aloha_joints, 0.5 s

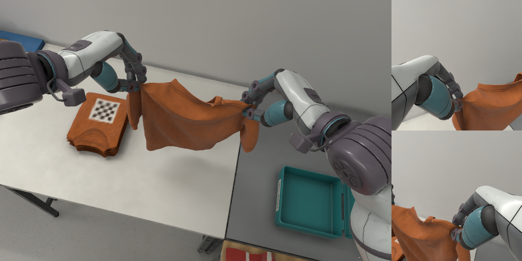R joints -1 99 84 114 101 -71 54, 614 -355 492, 26 48 -84, 97 -12 23, 0, tips 21 52 151, 31 67 154, 6 66 153. L joints 150 30 -68 105 81 -74 72, 670 -121 499, 11 -44 -89, -93 28 -25, 0, tips 22 -52 151, 30 -70 154, 6 -66 151. Torso joints 271. Base. Camera 295 -201 986, 47 -8 -88, -3 -100 7
[2.612, 0.517, -1.191, 1.839, 1.418, -1.292, 1.253, 0.00, 0.022, -0.052, 0.151, 0.030, -0.070, 0.154, 0.006, -0.066, 0.151, -0.024, 1.732, 1.458, 1.989, 1.769, -1.243, 0.938, 0.00, 0.021, 0.052, 0.151, 0.031, 0.067, 0.154, 0.006, 0.066, 0.153, 0.271, 0.000, 0.000, 0.000]

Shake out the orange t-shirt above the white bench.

[2.616, 0.495, -1.188, 1.787, 1.427, -1.296, 1.219, 0.00, 0.024, -0.070, 0.143, 0.029, -0.054, 0.148, 0.006, -0.065, 0.151, -0.020, 1.762, 1.449, 1.942, 1.779, -1.243, 0.917, 0.00, 0.025, 0.071, 0.144, 0.029, 0.052, 0.147, 0.007, 0.061, 0.150, 0.271, 0.000, 0.000, 0.000]
